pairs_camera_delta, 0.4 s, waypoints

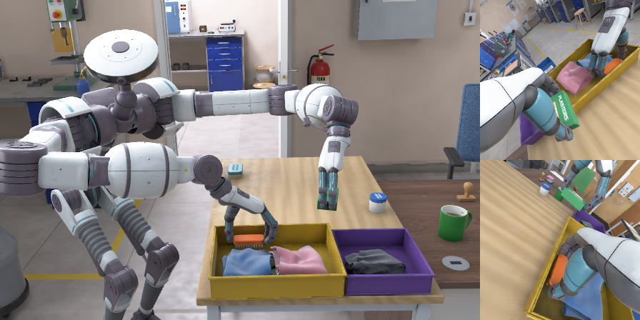R 26 219 1355, 3 92 38, 100 -3 -2, 85, tips 21 5 154, 30 111 155, 6 111 155. L 256 101 1367, 3 93 37, 23 -37 90, 90, tips 21 0 154, 30 -110 155, 6 -111 155. Base. Camera 757, -3 -93 -37

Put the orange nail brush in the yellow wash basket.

R: position x=+0 y=+8 z=+3 grip=-14 thumb thumb_x=+0 thumb_y=+13 thumb_z=+0 index index_x=+0 index_y=-8 index_z=+1 middle middle_x=+0 middle_y=-5 middle_z=+0 | L: position x=+0 y=+0 z=+0 grip=-15 thumb thumb_x=+0 thumb_y=-12 thumb_z=+1 index index_x=+0 index_y=+6 index_z=+0 middle middle_x=+0 middle_y=+4 middle_z=-1 | base forward=+0 left=+0 turn_left=+0.0
